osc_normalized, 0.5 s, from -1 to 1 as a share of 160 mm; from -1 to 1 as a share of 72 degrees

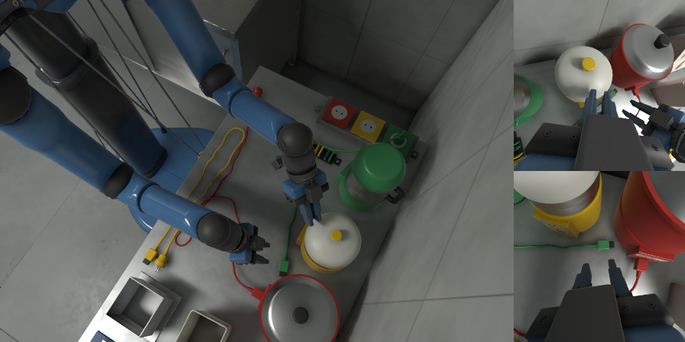R 610 -172 99, 47 14 -87, 44 -89 9, 34. L 681 -49 215, 49 -41 -77, -49 -86 15, 13. Base. Camera 701 -285 1174, -20 27 -94, 86 51 -4

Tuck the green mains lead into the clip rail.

[-0.020, 0.785, -0.004, -0.110, 0.076, 0.441, 0.41, -0.278, 0.707, -0.287, 0.043, 0.157, 0.079, 0.64, 0.000, 0.000, 0.000]
